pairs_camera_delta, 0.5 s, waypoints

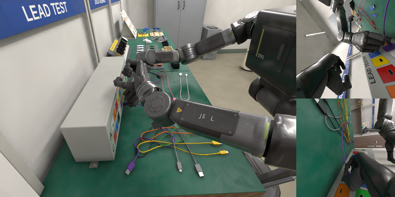R -90 26 668, -61 74 29, 26 54 -80, 0, tips 18 43 105, 19 53 106, 7 46 62, -10 43 56, -22 42 50. L -99 -80 513, -91 -24 35, -41 69 -60, 9, tips 18 -30 107, 18 -64 108, 6 -44 74, -10 -41 66, -21 -39 59. Base. Camera 431, -2 -83 -56

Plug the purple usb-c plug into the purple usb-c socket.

R: position x=+3 y=+2 z=+2 rotation rx=+0.1 ry=+0.0 rz=+0.2 thumb thumb_x=+6 thumb_y=+27 thumb_z=-24 index index_x=+7 index_y=-29 index_z=-23 middle middle_x=+0 middle_y=+0 middle_z=+0 ring ring_x=+0 ring_y=+0 ring_z=+0 little little_x=+0 little_y=+0 little_z=+0 | L: position x=-4 y=+2 z=+1 rotation rx=+0.1 ry=+0.1 rz=-0.1 grip=-1 thumb thumb_x=+0 thumb_y=-1 thumb_z=+0 index index_x=+0 index_y=+1 index_z=-1 middle middle_x=+0 middle_y=+0 middle_z=+0 ring ring_x=+0 ring_y=+0 ring_z=+0 little little_x=+0 little_y=+0 little_z=+0 | base forward=+0 left=+0 turn_left=+0.0
